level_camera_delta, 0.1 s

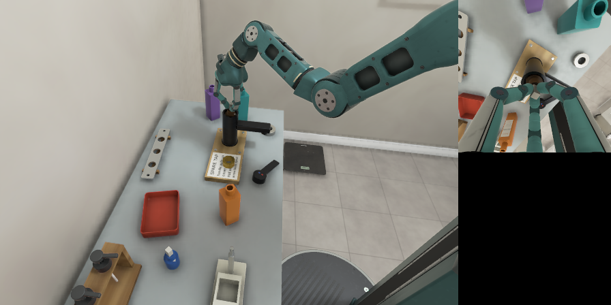R 14 528 725, 1 100 0, 99 -1 -15, 8, tips 0 -11 151, 12 7 152, -11 6 152. Base. Camera 713, 1 72 69, 100 -1 0

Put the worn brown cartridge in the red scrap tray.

R500471501500500500510t500521486i469483475m531483475 B500500500
